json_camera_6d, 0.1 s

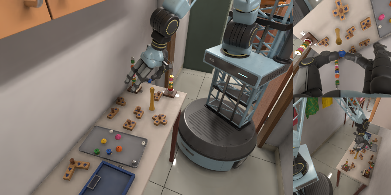R 12 -82 866, -19 70 69, -84 24 -48, 14, tips 0 -20 158, 30 100 174, 0 17 160, -30 99 175. Base. Camera 1357, -1 -77 -63
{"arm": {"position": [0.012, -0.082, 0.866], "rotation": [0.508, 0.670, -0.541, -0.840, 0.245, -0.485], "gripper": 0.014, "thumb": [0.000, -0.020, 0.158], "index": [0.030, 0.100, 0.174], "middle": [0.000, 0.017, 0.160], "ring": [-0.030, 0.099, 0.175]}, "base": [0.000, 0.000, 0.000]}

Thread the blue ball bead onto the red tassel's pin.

{"arm": {"position": [0.050, -0.123, 0.885], "rotation": [0.434, 0.699, -0.569, -0.884, 0.208, -0.420], "gripper": 0.000, "thumb": [0.000, -0.017, 0.156], "index": [0.030, 0.100, 0.174], "middle": [0.000, 0.011, 0.157], "ring": [-0.030, 0.099, 0.175]}, "base": [0.000, 0.000, 0.000]}
